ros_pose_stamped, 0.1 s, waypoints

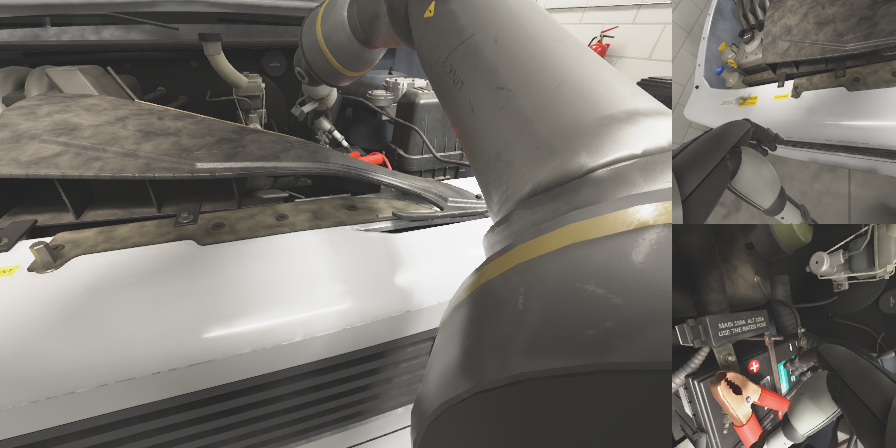R 721 -693 882, -40 -36 -84, 86 -45 -22, 81, tips 13 -10 103, 18 88 105, 3 89 105, -10 90 102, -23 88 86. L 529 -73 1091, -29 0 -96, -96 0 29, 81, tips 13 10 103, 18 -89 104, 3 -89 105, -11 -90 102, -24 -88 86. Camera 367 -78 1115, 41 -73 -54, -87 -49 0
right_pose: {position: {x: 0.7212, y: -0.6933, z: 0.8820}, orientation: {x: 0.806, y: 0.521, z: -0.278, w: 0.042}}
right_gripper: {position: 0.0806}
right_thumb: {thumb_x: 0.0127, thumb_y: -0.0098, thumb_z: 0.1034}
right_index: {index_x: 0.0182, index_y: 0.0875, index_z: 0.1048}
right_middle: {middle_x: 0.0031, middle_y: 0.0892, middle_z: 0.1053}
right_ring: {ring_x: -0.0103, ring_y: 0.0902, ring_z: 0.1022}
right_little: {little_x: -0.0232, little_y: 0.0881, little_z: 0.0856}
left_pose: {position: {x: 0.5293, y: -0.0734, z: 1.0910}, orientation: {x: 0.700, y: -0.699, z: -0.103, w: 0.103}}
left_gripper: {position: 0.0806}
left_thumb: {thumb_x: 0.0126, thumb_y: 0.0103, thumb_z: 0.1033}
left_index: {index_x: 0.0177, index_y: -0.0890, index_z: 0.1043}
left_middle: {middle_x: 0.0033, middle_y: -0.0895, middle_z: 0.1053}
left_ring: {ring_x: -0.0106, ring_y: -0.0901, ring_z: 0.1021}
left_little: {little_x: -0.0236, little_y: -0.0879, little_z: 0.0857}

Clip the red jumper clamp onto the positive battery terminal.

right_pose: {position: {x: 0.7081, y: -0.6717, z: 0.9570}, orientation: {x: 0.804, y: 0.525, z: -0.276, w: 0.042}}
right_thumb: {thumb_x: 0.0128, thumb_y: -0.0103, thumb_z: 0.1035}
right_index: {index_x: 0.0182, index_y: 0.0898, index_z: 0.1038}
right_middle: {middle_x: 0.0032, middle_y: 0.0894, middle_z: 0.1056}
right_ring: {ring_x: -0.0102, ring_y: 0.0902, ring_z: 0.1022}
right_little: {little_x: -0.0233, little_y: 0.0883, little_z: 0.0856}
left_pose: {position: {x: 0.5297, y: -0.0738, z: 1.0907}, orientation: {x: 0.700, y: -0.699, z: -0.103, w: 0.103}}
